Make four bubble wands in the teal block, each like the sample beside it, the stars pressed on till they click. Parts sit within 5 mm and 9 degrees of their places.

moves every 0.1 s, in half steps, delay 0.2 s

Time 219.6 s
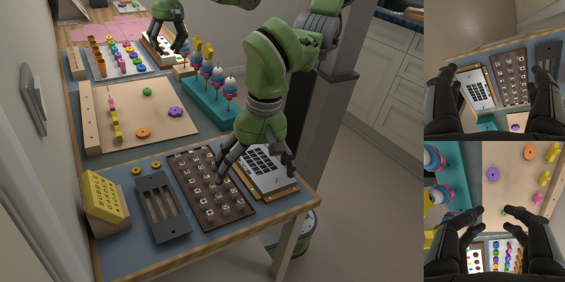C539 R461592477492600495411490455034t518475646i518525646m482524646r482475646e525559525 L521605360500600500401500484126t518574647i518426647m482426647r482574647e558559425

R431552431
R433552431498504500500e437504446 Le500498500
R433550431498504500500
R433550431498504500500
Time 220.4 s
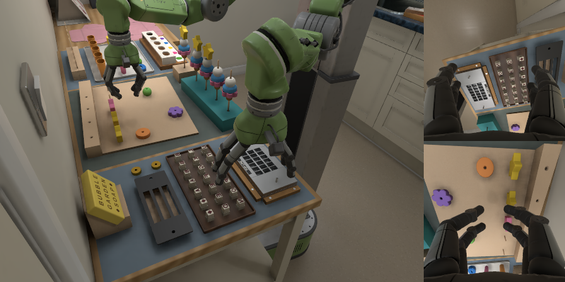C539 R432614448496600496409495459034t518475646i518525646m482524646r482475646e496561500 L521605360500600500401500484126t518574647i518426647m482426647r482574647e558559425

R479516479
hold
R500500500
hold
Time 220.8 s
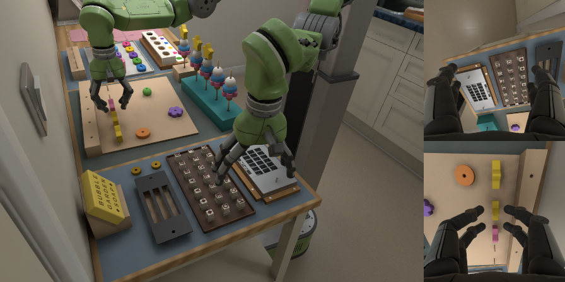C539 R425619441497600496408496460034t518475646i518525646m482524646r482475646e487556493 L521605360500600500401500484126t518574647i518426647m482426647r482574647e558559425

hold
hold
hold
R500500502
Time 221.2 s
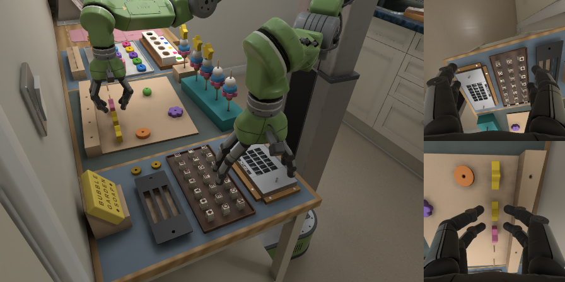C539 R425619441497600496408495460034t518475646i518525646m482524646r482475646e487556493 L521605360500600500401500484126t518574647i518426647m482426647r482574647e558559425

R499500504
hold
hold
hold
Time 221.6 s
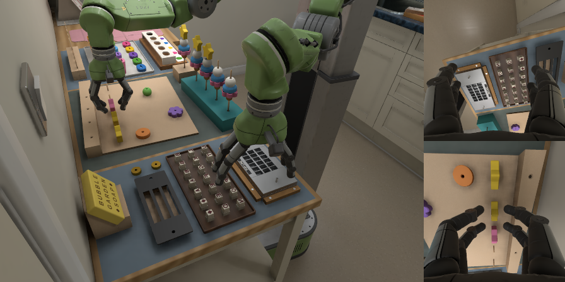C539 R425620441497600496408495460034t518475646i518525646m482524646r482475646e487556493 L521605360500600500401500484126t518574647i518426647m482426647r482574647e558559425

R499514506498502500500t500501500r500501500
R497528508498506500500t500508498i500489497m500488497r500512497
R497538508t500501500i500499500m500498500r500502500
R499536506498502502500t500505499i500493499m500492498r500507498
R501530504t500516494i500479492m500479491r500521491
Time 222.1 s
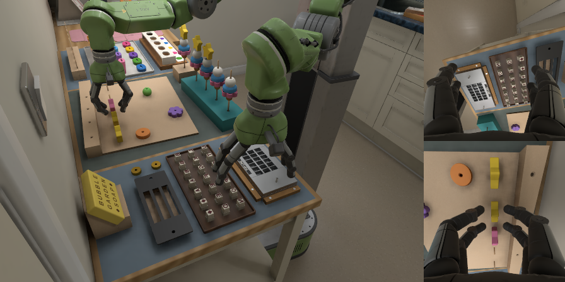C539 R425623441497600495408495462029t518477646i518522645m482522646r482478646e487557493 L521605360500600500401500484126t518574647i518426647m482426647r482574647e558559425

R501522504t500501500i500498500m500498500r500502500
R502510502t500494503i500508504m500509504r500491504
Rt500491504i500512505m500512505r500489505
R502506502t500496502m500510503
